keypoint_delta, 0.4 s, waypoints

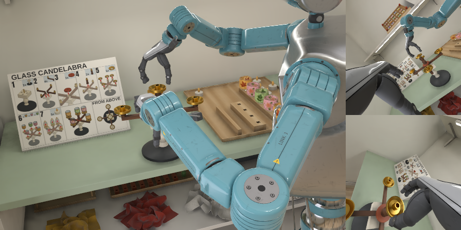R -92 486 1274, 0 100 -2, -91 1 41, 68, tips 15 5 125, 24 88 126, 7 88 125. L -101 488 952, -17 88 44, 32 48 -82, 96, tips 15 12 123, 21 -106 124, 4 -106 125. Base. Camera 763, -3 44 90, 100 8 0

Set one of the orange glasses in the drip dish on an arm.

R499473500505500499497500503t500500500i500500500m500500500 L500500500 B500500500
